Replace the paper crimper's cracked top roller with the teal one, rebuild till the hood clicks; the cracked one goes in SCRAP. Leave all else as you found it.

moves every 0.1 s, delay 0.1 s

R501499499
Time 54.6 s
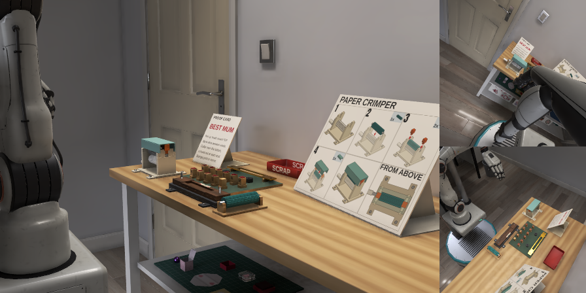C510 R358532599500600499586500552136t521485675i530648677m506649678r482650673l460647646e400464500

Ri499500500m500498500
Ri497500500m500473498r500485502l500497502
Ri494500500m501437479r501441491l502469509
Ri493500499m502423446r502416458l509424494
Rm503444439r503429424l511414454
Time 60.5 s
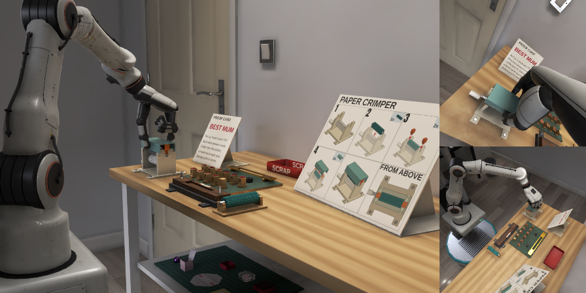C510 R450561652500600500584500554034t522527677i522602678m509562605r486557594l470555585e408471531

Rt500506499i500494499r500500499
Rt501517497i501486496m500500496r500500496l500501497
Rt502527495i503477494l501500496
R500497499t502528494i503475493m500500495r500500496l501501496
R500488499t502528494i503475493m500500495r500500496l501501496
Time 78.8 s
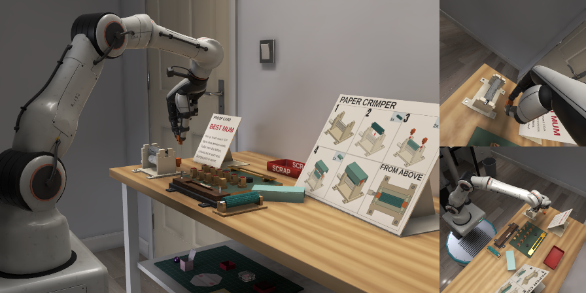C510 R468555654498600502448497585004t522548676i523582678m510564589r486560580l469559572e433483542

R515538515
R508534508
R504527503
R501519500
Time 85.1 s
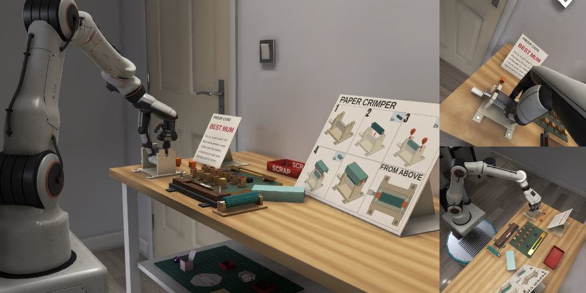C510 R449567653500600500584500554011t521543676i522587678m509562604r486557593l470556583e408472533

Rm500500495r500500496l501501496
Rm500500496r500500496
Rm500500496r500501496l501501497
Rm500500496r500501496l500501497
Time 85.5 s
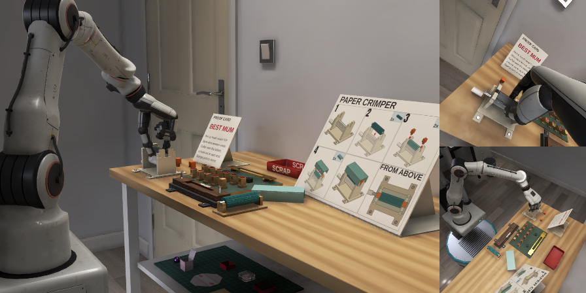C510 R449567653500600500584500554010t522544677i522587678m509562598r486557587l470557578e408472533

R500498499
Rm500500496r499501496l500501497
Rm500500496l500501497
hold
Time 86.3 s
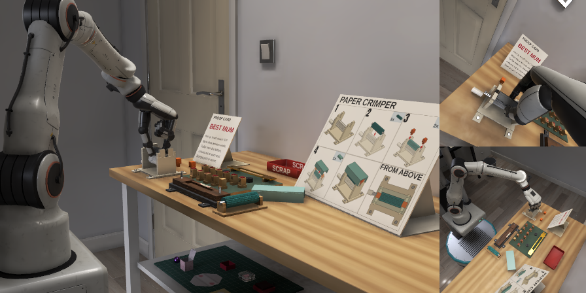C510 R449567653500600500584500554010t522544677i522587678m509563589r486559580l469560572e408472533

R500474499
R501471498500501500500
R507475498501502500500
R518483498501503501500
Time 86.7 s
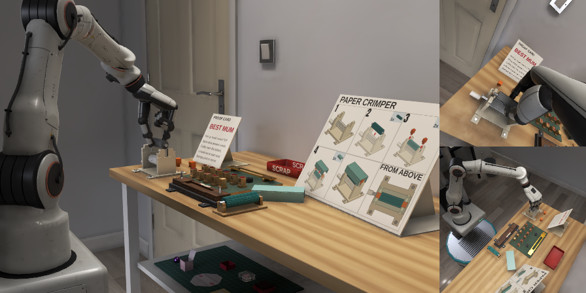C510 R449558652500600500584500554011t521544677i522587678m509564589r485561579l469560572e407471531

R532491497502505502500
R543495496503507502500
R550497495504509502500
R551498495505510502500
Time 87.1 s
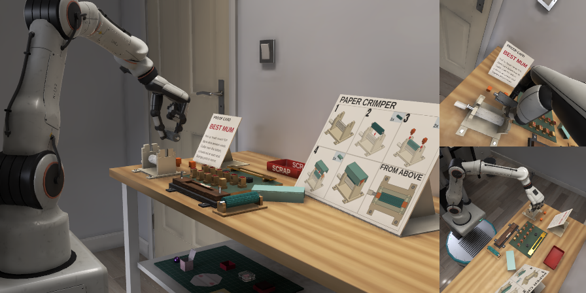C510 R462553652498600503588501547011t521544677i522587678m509564589r485561579l469560572e411471531

R552500495505510501500
R551502495505510501500
R551503495505511501500
R551503495505510500500t503516496
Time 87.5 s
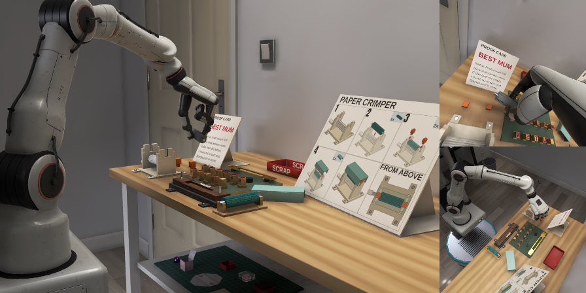C510 R484554650495599510594501534011t521544677i522587678m509564589r485561579l469560572e417473534

R551503495505510500500
R550504495505510500500
R550505495504507499500
R550505496503504499500
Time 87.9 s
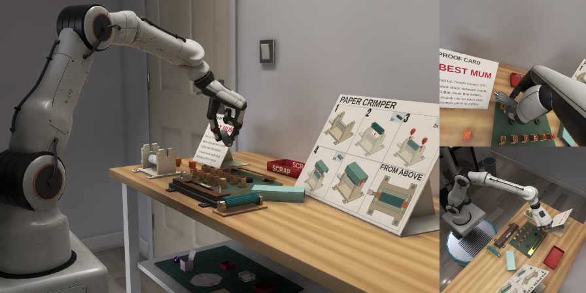C510 R507556649495598518598501519011t522544677i522587678m509564589r485561579l469560572e426478538

R551506496502503499500
R550507496
R550508496
R551508496
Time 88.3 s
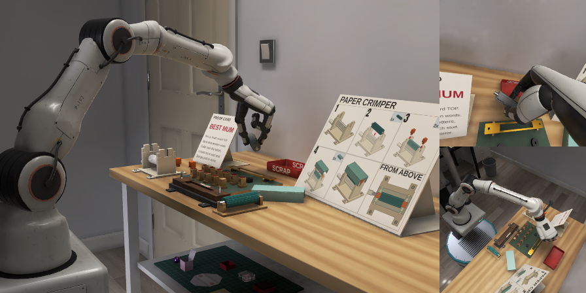C510 R529559647496598520599501515011t522544677i522587678m509564589r485561579l469560572e437485543

R549510496
R544511497
R535511498
R524511498
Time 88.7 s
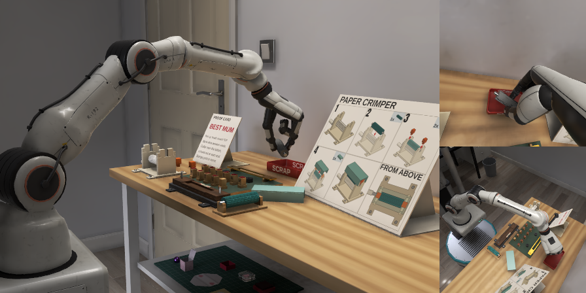C510 R550564646496598520599501515011t522544677i522587678m509564589r485561579l469560572e450497548

R513508499t501515496
hold
R500499499
hold
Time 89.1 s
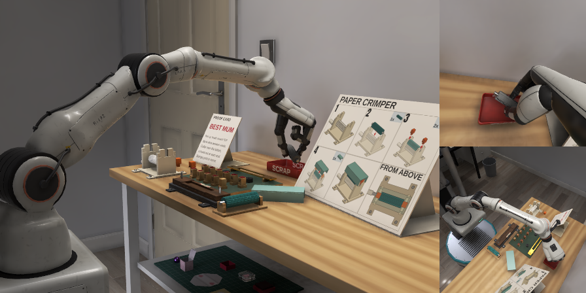C510 R558568645496598521599501515011t522544677i522587678m509564589r485561579l469560572e454503549

hold
R500506503500499500500
R501513505500498500500
R501517504
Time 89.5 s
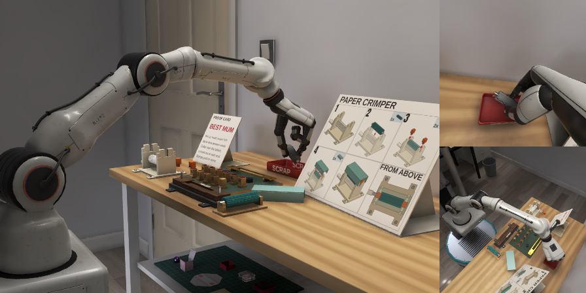C510 R558569646497598521599500516011t522544677i522587678m509564589r485561579l469560572e454503550

R500515500
R499515499
R500513499
R500508499
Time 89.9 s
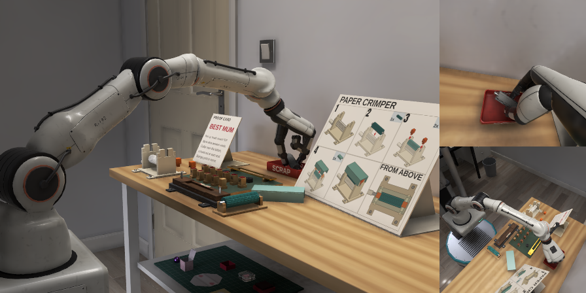C510 R558576647496598520599500517011t522544677i522587678m509564589r485561579l469560572e455506551

hold
hold
Rt500512497i501490497
R500498499t500504499i500497499
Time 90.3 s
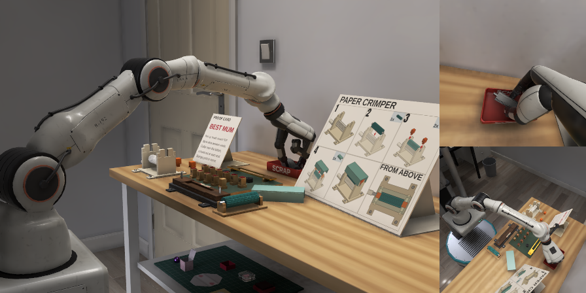C510 R558579647496598520599500517011t522544677i522587678m509564589r485561579l469560572e455506551

Rt500499500i500501500
Rt500498500i500501500
Rt500498500i500501500
R499498498t500498500i500502500
Rt500495500i500505500m500499502r500499502l500499502
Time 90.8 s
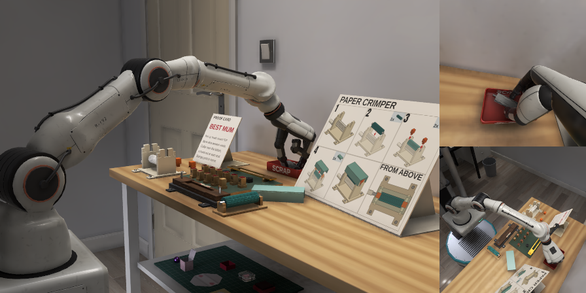C510 R558579647496598520599500517014t522542677i522589678m509564589r485561579l469560572e455506551

R500498499t500496500m500500503
R500493499m500498510r500497508l501497507
R499485499m500499506r500498506l502496506
R499474499i499501500m500499510r501499504l501498507
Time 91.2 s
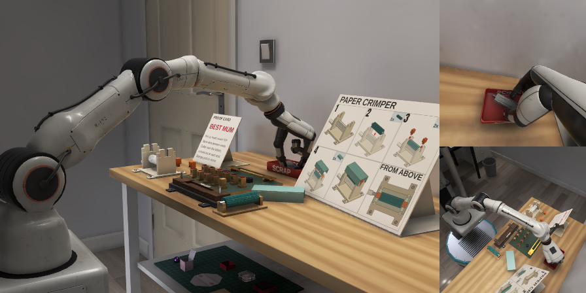C510 R558578647496598520599500517020t522537677i522594678m509563593r486559583l469558575e455506551

R499470499m499500508r500500503l501499505
R500479498m499500508r500500503l500501504
R500492498m499500503l500500503
Rm500500502r500500503
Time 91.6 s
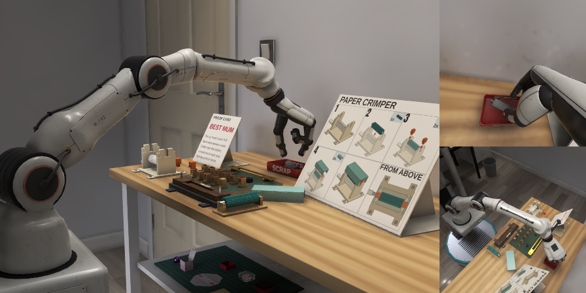C510 R558567647497598521599500517020t522537677i521596678m509562604r486558589l470555583e455505550

Rr500500503
R499498498t500498500i500502500l501500501
R496493491500502500500t500492500i500508500r500499502
R492487483499505500500t500489500i500511500
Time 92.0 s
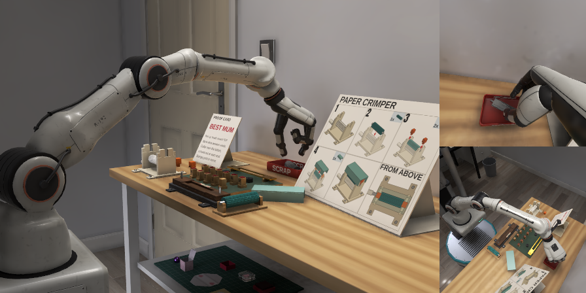C510 R558567647496598520599500517020t522537677i521596678m509561605r486558592l469556584e455505550

R487485471498509501500
R482489461498512502500
R479491454497513502500
R478493451496514503500
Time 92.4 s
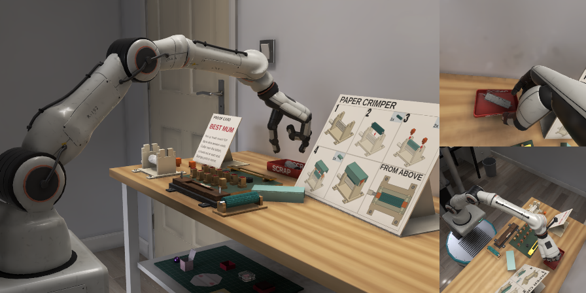C510 R553563636498598520600501504036t521527677i521607678m509562606r486557594l470556585e448492544

R478496451496516504500
R479497451496516504500
R479498451496516504500
R478498450496517505500
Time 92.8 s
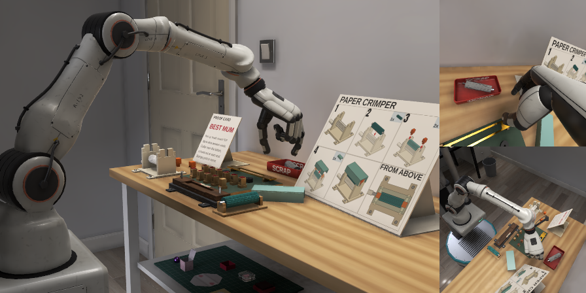C510 R543561615498599517598505481037t522526677i521607678m509562606r486557594l470556585e438480533

R478499450496518505500
R479500451496517505500
R478501451496517505500
R478501450497517505500
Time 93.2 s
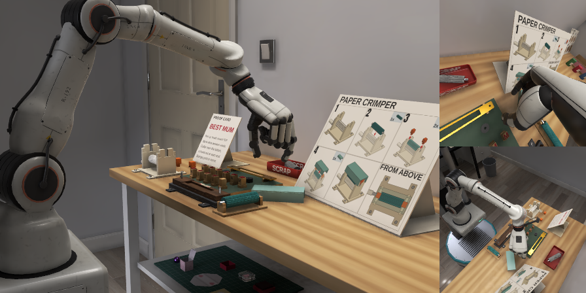C510 R533560594497599515590509457037t522526677i521607678m509562606r486557594l470556585e430473524

R479502451497517506500
R479503450497517506500
R479504452498516505500
R479505451498515505500
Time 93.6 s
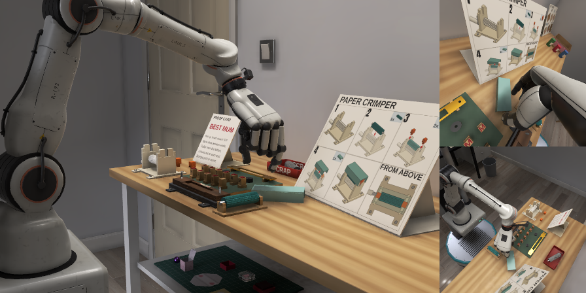C510 R524561572494599514575514435037t522526677i521607678m509562606r486557594l470556585e423469516

R479507453498513505500
R482508459499511504500
R486510469499509503500
R491511480498506502500
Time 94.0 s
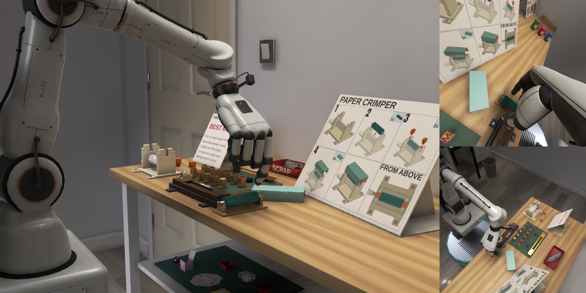C510 R515564553492598515560517422037t522526677i521607678m509562606r486557594l470556585e416466508

R496507490498503502500
R499502497
hold
hold
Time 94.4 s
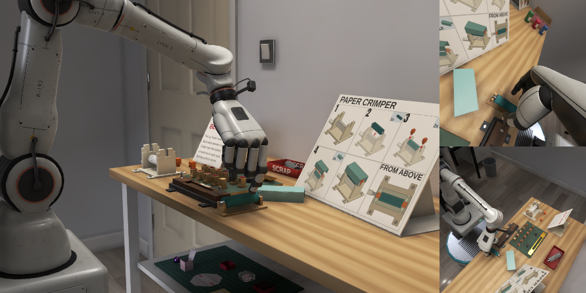C510 R512567548490598515555518418037t522526677i521607678m509562606r486557594l470556585e415466507

hold
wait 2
R499500500
hold
hold
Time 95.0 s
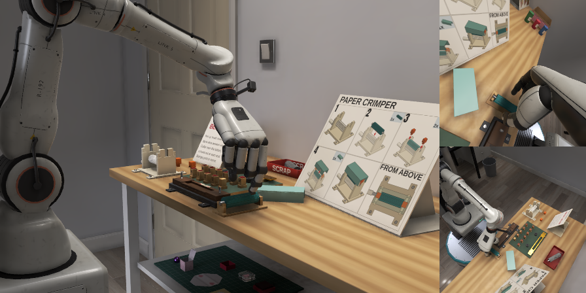C510 R512568548490598514555517418037t522526677i521607678m509562606r486557594l470556585e416466507

hold
R500504497500501500500t500507500i500494500
R500510495500502500500
R499514495i500494500
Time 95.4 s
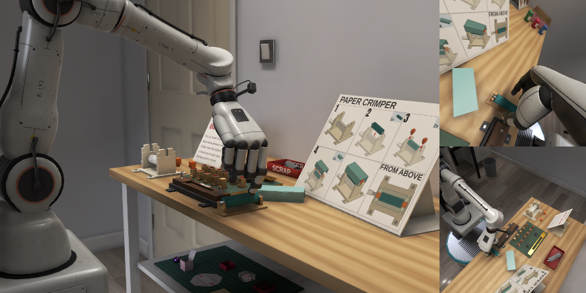C510 R512569547490598514554517418032t522529677i521604678m509562606r486557594l470556585e416466508

R498515496t500505500i500494500
R498514498t500504500i500494500
R499511500t500504500i500494500
R499506500t500504500i500494500
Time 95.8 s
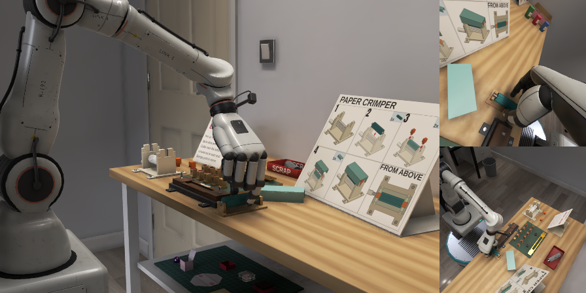C510 R512576546490598514553517417022t522536677i522597678m509562606r486557594l470556585e417466508

R499503500t500504500i500494500
Rt500504500i500494500
Rt500505500i500494500
Rt500505500i500493500
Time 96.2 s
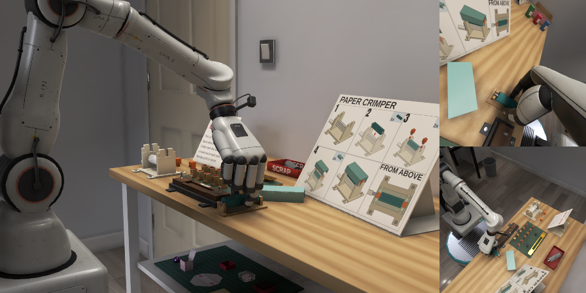C510 R512577547490598514553517417015t522540677i522590679m509562606r486557594l470556585e418466509

Rt499505500i500493500
Rt500503499i500495499
R500500499500501500500t500509497i501491496m500500497r500501497l500500497
Rt501514496i502486495m500499495r500500496l501500496
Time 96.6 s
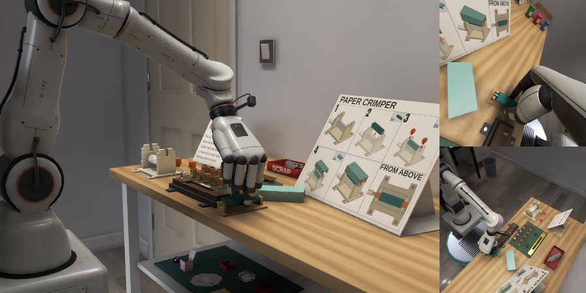C510 R512577547490599514553517417011t521542677i522587679m509562606r486557594l470556585e418466509

Rt502516495i503485495r500500496
Rt502516496m500500495r500500496l501501496
Rm500500495r500500496
Rr500501496l501501497
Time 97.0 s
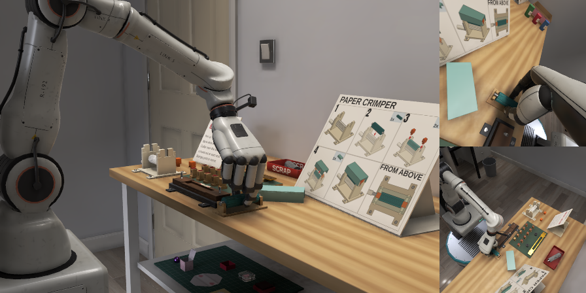C510 R512577547490599514553517417010t522543676i523586678m509562599r486557588l470556580e418467509

Rm500500496r500501496l500501497
R499497500m500500496r500501496l500501497
R499488500
R499479500m500500496r499501496l500501497
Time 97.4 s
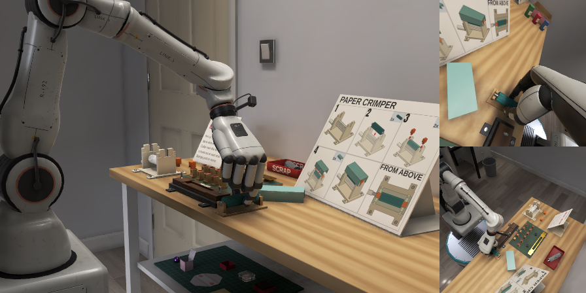C510 R512576547490599514553517417010t522543676i523586678m509562594r486558583l470558576e418467509

R497475503500498500500
R494477508500496500500m500501497r499502498l500501498
R488477520500492499500
R482478530499488499500m500502498r500502499l500501499
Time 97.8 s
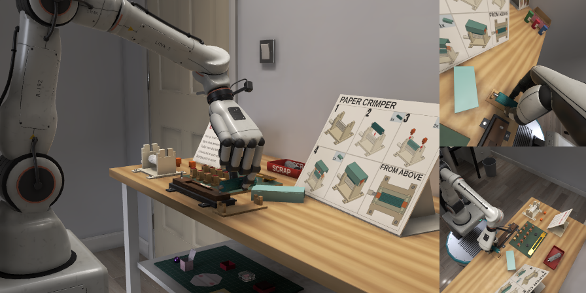C510 R510566550490599514556517419010t522543676i523586678m509562591r486559580l469559573e414466507

R477479537499486499500
R475481542499484499500
R474482543499483499500
R473483543499482500500
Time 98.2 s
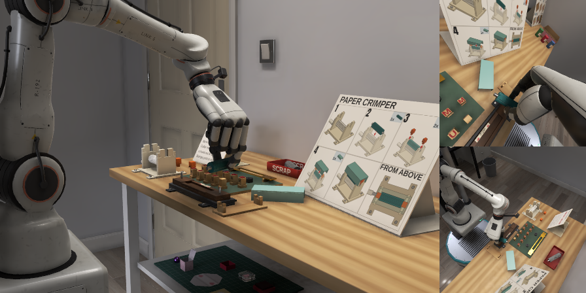C510 R500558566490599509573513433011t522543676i523586678m509564589r486561580l469560572e410465506

R473484542500482500500
R475486542500482499500
R475487541500482499500
R475488540501482499500
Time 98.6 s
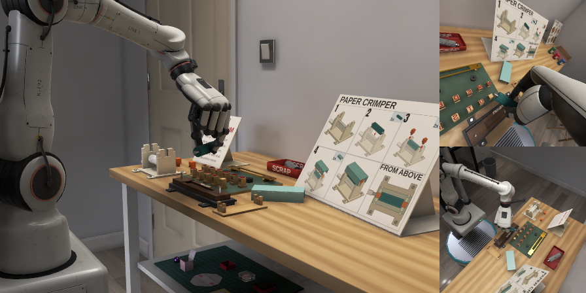C510 R489551585491599504589510455011t522543676i523586678m509564589r486561580l469560572e408465507

R475489540501481499500
R476489540501481499500
R476490540501482499500
R476491539501482499500
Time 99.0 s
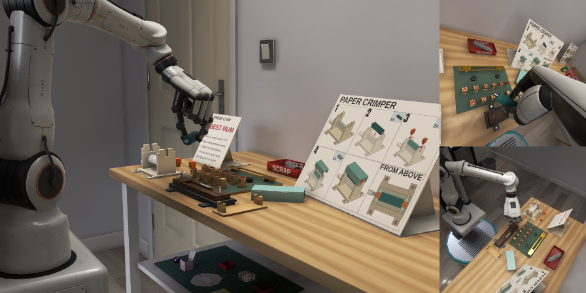C510 R479546603492600500598508481011t522543676i523586678m509564589r486561580l469560572e408465510

R475493541501482499500
R474494541502482499500
R474495542502481499500
R474496542502482498500
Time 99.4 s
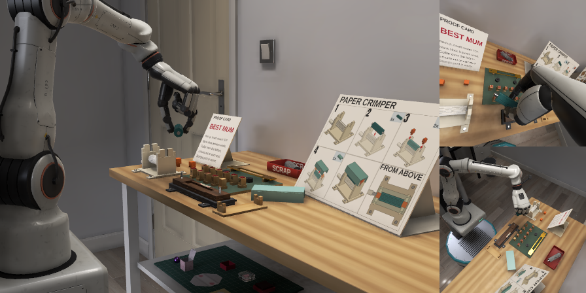C510 R468544621495600498599505509011t522543676i523586678m509564589r486561580l469560572e408466516

R473500544502482498500
R472504544502482499500
R474510543503483499500
R476516539503484499500
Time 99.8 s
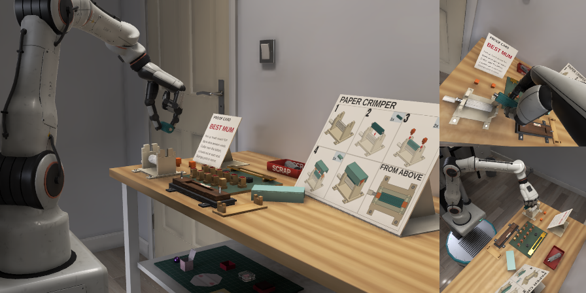C510 R456545641498600497594503535011t522543676i523586678m509564589r486561580l469560572e407468524

R481524530503486500500
R488528519503489500500
R495524508502493500500t503516496
R499517502502497500500
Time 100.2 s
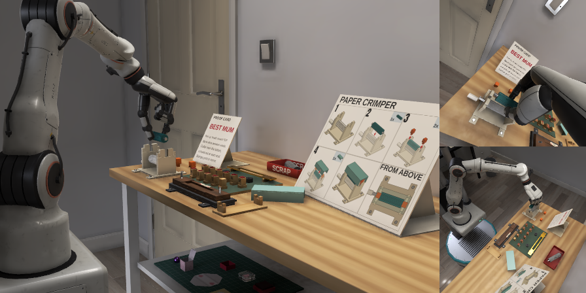C510 R449555653500600498585501552011t522543676i523586678m509564589r486561580l469560572e407471531

R501508499502499500500
hold
R501499498
hold
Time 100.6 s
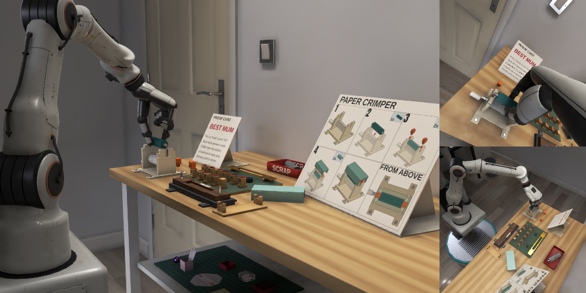C510 R449559653500600500584500554011t523543677i523586678m509564589r486561580l469560572e407471531

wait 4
R500498499
hold
hold
hold
R500500498499499500500
R500501498498499499500
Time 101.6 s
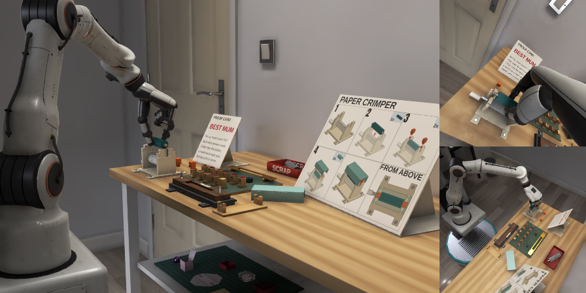C510 R449559653500600500584500554011t523543677i523586678m509564589r486561580l469560572e407471531

R500505499498500499500
R499509499
R499510499
R500509499
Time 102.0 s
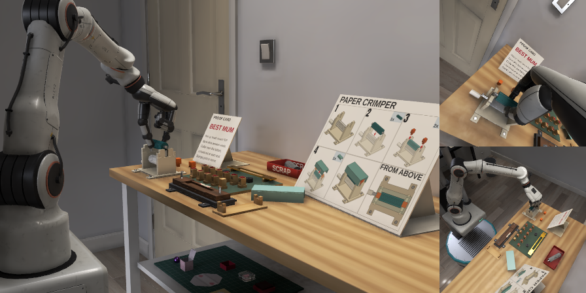C510 R449561653501600497584500554011t523543677i523586678m509564589r486561580l469560572e407472533

R500508499
R500508499
R500506499
R500505498
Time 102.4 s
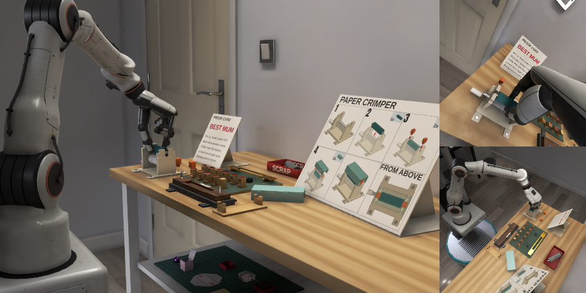C510 R449565653501600497584501554011t523543677i523586678m509564589r486561580l469560572e408472534

R500502498
hold
hold
Rt501508498i501492498
Rt501500500i500499500
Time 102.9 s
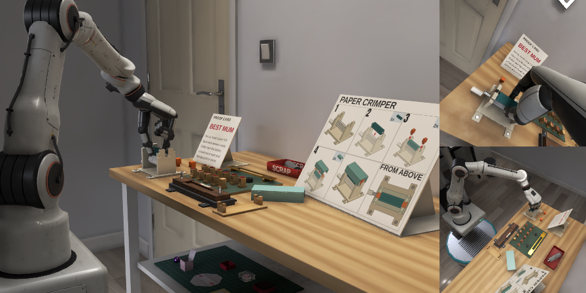C510 R449567653501600498584500554011t523543677i523587678m509564589r486561580l469560572e408472534

Rt500499500i500501500
Rt500498500i500501500
Rt500498500i500502500
Rt500497500i500502500
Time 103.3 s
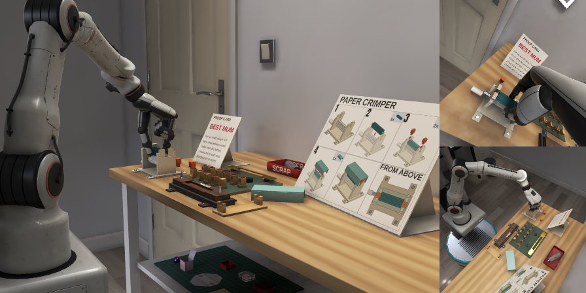C510 R449567652501600497584501554014t523541677i523589679m509564589r486561580l469560572e408472534

Rt500492500i499510499m500499506r500500504l501497503
R500496499t499488500i499514499r500499506l500498504
R500487499t499492500m500498511r500498505l501497508
R500477499500499500500m499500509r500497508l501499505
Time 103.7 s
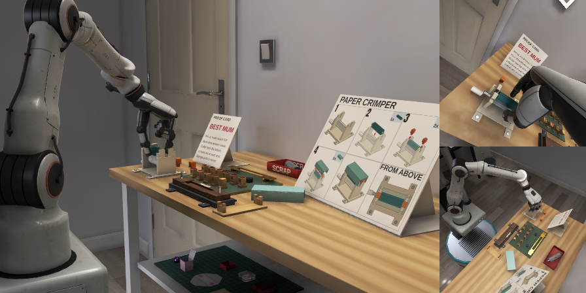C510 R449566652501600497584501554029t522531677i522600678m509563595r486560584l469557576e408472534

R501471499500492500500m499500508r500500505
R503470500501485500500m500500505r500501505l501500502
R509472501501479500500r500500503l500500502
R515475503501475500500l500500502
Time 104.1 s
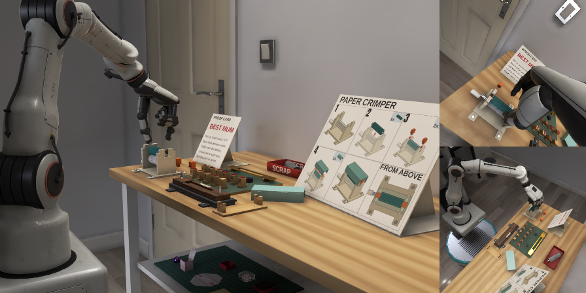C510 R450554653502600498574500567032t522530677i522604678m509562604r486559591l470556581e408470529

R520483505501474500500r500499502l500500503
R522492506501475501500r500499502
R523499506501477501500
R522503506502478501500l501499501
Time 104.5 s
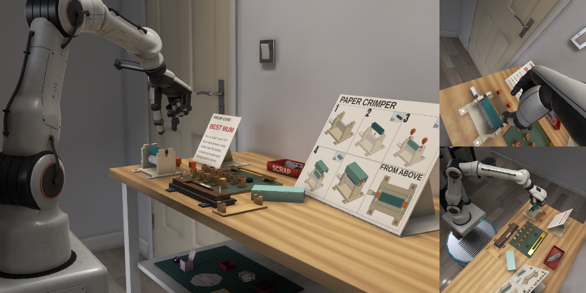C510 R458549656502600498544501590032t522530677i522604678m509562605r486557594l469556584e412470527

R521507505502478501500
R520510504502478501500
R518513504502477501500
R518516505502476501500
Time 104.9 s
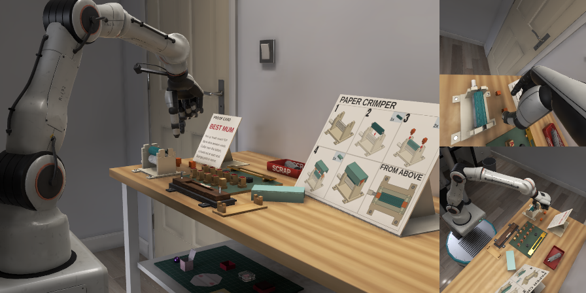C510 R467552658502600501511499599032t522530677i522604678m509562605r486557594l470555585e419473533

R518521505501474501500
R517524504501472502500
R513527503501473502500
R509526501501477502500
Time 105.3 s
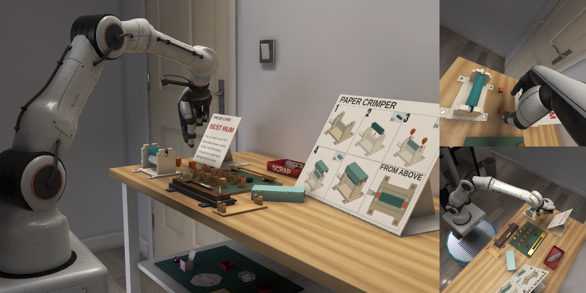C510 R474561661500600502471498596032t522530677i522604678m509562605r486557594l470555585e431482542

R505522500501482502500
R503515499500489501500
R500507499500495501500
hold
